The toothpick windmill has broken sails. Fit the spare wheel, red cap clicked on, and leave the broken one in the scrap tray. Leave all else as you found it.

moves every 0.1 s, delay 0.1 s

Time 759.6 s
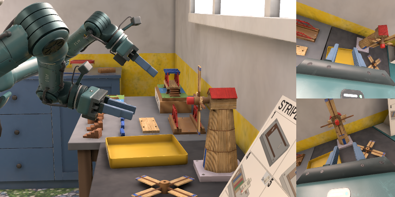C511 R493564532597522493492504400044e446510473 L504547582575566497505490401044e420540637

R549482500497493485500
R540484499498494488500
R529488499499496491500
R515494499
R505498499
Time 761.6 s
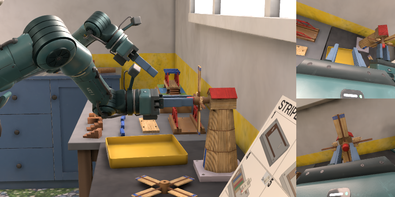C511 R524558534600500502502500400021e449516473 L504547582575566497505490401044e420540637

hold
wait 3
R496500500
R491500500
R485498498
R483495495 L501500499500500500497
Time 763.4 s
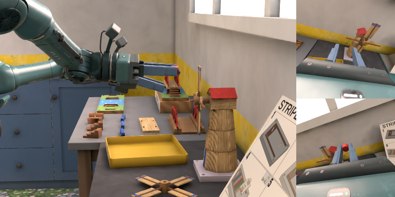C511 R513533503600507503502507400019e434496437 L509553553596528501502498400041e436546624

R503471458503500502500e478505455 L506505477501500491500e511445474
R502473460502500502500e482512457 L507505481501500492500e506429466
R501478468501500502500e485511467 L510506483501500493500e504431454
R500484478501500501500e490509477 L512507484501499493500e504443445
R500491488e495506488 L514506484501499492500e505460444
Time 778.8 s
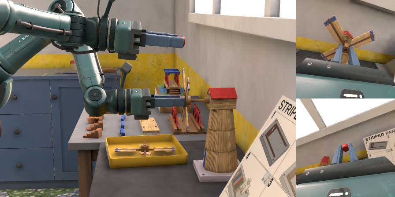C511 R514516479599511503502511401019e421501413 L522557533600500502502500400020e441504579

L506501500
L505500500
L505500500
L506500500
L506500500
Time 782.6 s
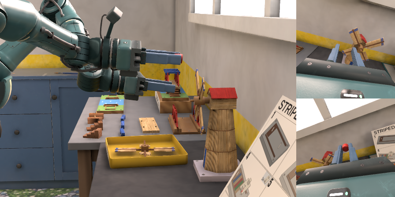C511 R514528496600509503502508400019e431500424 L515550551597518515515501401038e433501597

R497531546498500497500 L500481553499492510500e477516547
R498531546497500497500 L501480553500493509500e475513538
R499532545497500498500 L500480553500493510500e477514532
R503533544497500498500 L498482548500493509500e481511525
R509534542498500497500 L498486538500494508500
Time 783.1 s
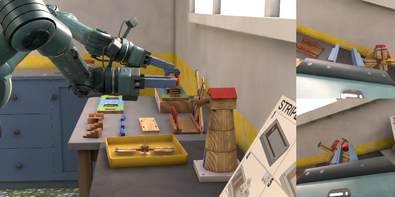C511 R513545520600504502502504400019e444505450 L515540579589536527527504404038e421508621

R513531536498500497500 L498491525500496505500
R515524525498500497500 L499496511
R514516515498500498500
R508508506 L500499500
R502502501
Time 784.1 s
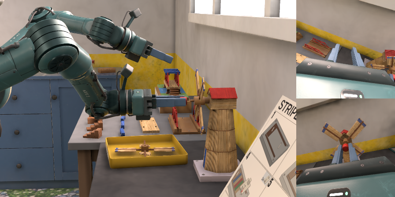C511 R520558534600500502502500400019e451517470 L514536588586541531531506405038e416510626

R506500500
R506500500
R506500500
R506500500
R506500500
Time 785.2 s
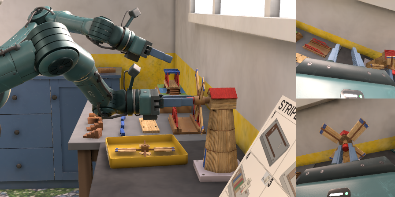C511 R524557534600500502502500400019e452519470 L514536588586540531531506405038e416510626

R505500500
R502500500
R500500500
R499500500
R498500500
hold
hold
R500500500
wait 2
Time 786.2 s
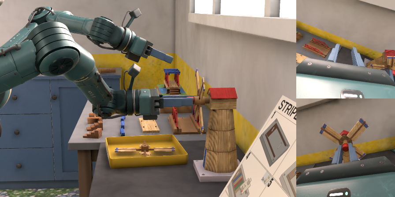C511 R524557534600500502502500400019e452519470 L514536588586541531531506405038e416510626

hold
R499500500500500500517
hold
hold
hold
R496500499500500500520
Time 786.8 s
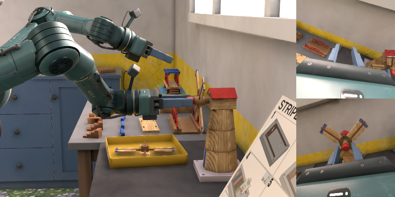C511 R524557534600500502502500400036e451518470 L514536588586541531531506405038e416510626

R485500499
R471500499
R458500499
R455500499
R462500499
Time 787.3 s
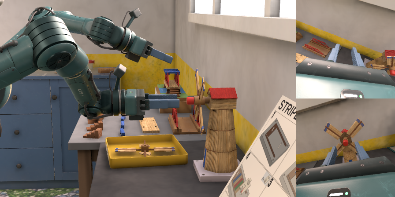C511 R513557534600500502502500400056e450515470 L514536588586541531531506405038e416510626

R474500499
R488500499
R497500500
hold
hold
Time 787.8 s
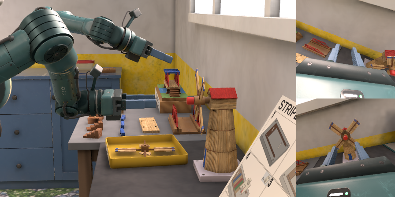C511 R501557533600500502502500400056e448513471 L514536588586541531531506405038e416510626

R500500500
hold
hold
hold
hold
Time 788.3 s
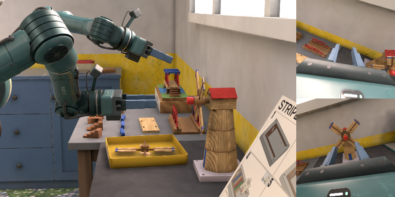C511 R501558533600500502502500400056e448513471 L514536588586541531531506405038e416510626

hold
hold
hold
hold
hold
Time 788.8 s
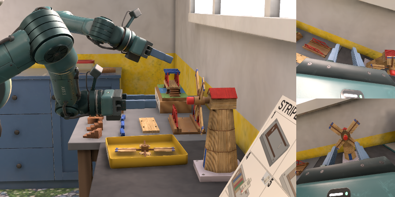C511 R501558533600500502502500400056e448513471 L514536588586541531531506405038e416510626

done
